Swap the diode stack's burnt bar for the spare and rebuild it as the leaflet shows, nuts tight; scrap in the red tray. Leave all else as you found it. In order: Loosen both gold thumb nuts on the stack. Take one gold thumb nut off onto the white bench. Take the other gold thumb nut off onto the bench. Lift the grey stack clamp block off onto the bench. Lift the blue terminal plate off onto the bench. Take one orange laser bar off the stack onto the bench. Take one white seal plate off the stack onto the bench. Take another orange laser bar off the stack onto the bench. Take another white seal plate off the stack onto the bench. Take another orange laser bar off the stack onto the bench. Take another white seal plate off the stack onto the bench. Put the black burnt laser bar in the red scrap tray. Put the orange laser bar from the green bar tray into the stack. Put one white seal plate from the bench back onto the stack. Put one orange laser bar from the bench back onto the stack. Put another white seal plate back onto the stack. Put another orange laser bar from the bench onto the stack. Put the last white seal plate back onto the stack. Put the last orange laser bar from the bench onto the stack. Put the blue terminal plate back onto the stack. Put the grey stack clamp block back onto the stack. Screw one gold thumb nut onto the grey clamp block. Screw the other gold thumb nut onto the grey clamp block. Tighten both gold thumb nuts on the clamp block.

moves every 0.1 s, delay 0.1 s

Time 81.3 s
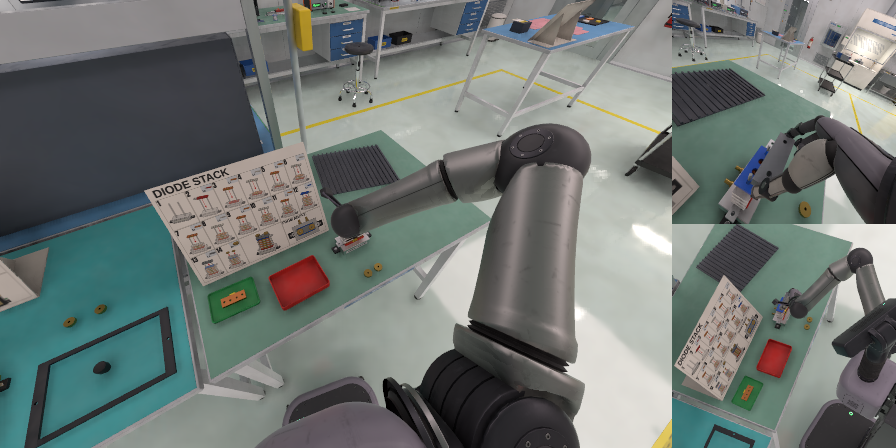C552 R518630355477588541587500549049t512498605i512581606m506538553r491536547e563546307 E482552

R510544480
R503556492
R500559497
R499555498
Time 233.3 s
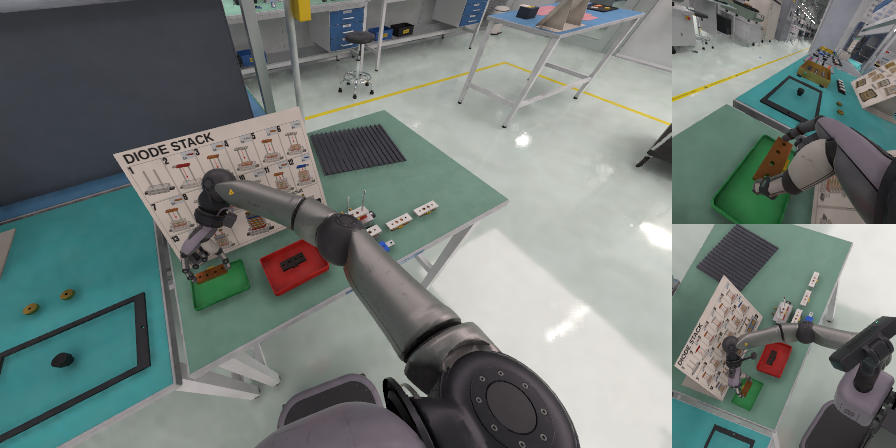C552 R430625312522588458411501455042t513502605i513575605m506538553r491536547e504587308 E482552

R500473499e500474500
R500474499e500474500
R500475499e500475500
R500476499e500476500
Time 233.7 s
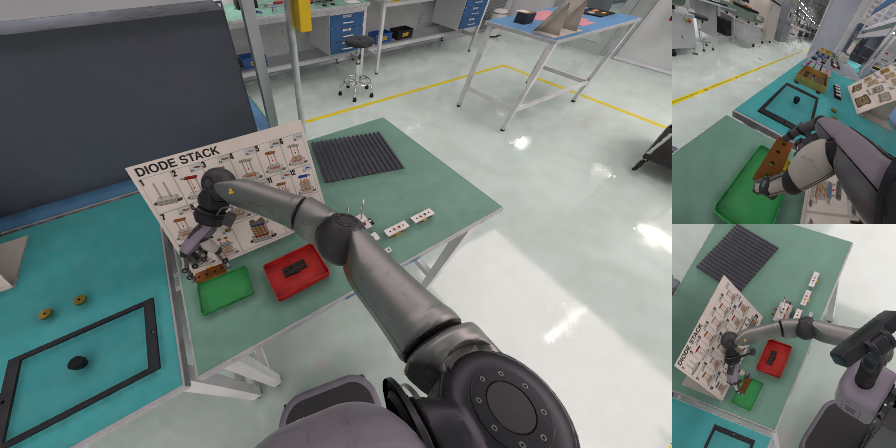C552 R430625312522588459411501455042t513502605i513575605m506538553r491536547e505587308 E482552

R500475499e500476500
R500475499e500476500
R500475499e500476500
R500477499e500477500
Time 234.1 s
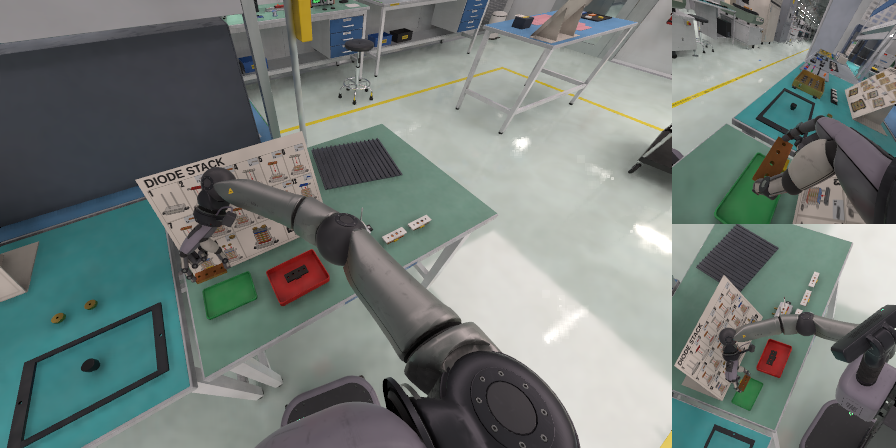C552 R430625312522588459411501455042t513502605i513575605m506538553r491536547e504587308 E482552

R500482499e500479499
R500489499e499486499
hold
hold
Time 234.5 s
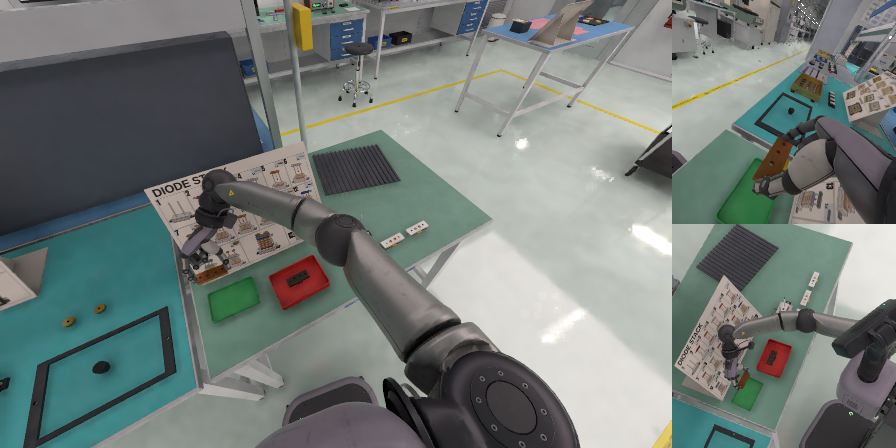C552 R430626312522588459411501455042t513502605i513575605m506538553r491536547e504587308 E482552

hold
R502499498501495500500
R504499497503490499500
R507501495506483498500
R510502494508477498500
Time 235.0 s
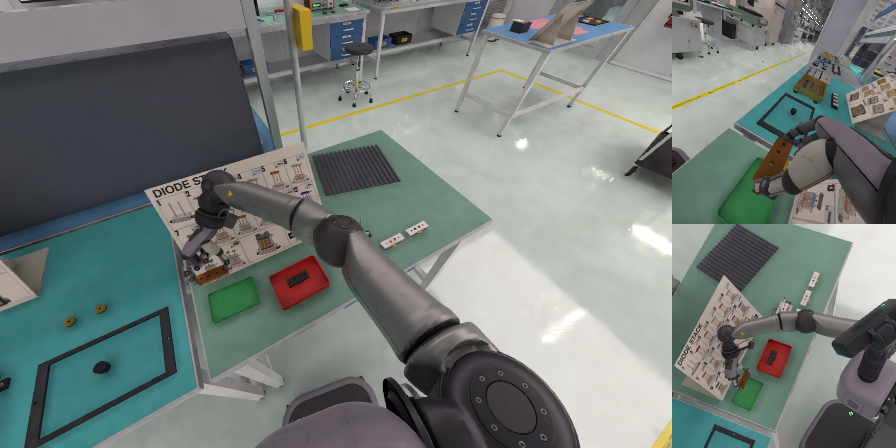C552 R430627312524589461413501450042t513502605i513575605m506538553r491536547e503586307 E482552

R514503493510469498500
R518504492512462499500
R521505492512458499500
R523505493512457500500
